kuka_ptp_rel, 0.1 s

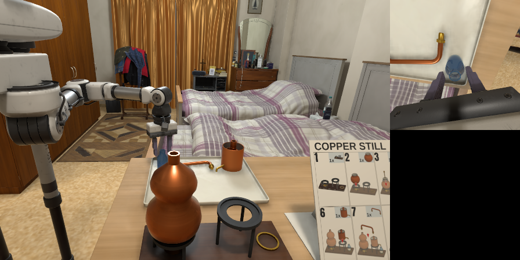R joints -106 93 87 125 86 91 41, 525 268 80, 0 0 -100, -87 -50 0, 47. Torso joints 633. Base. Camera 667 -556 477, -1 94 -34, 100 3 3

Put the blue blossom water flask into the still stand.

GRIP(7.0)
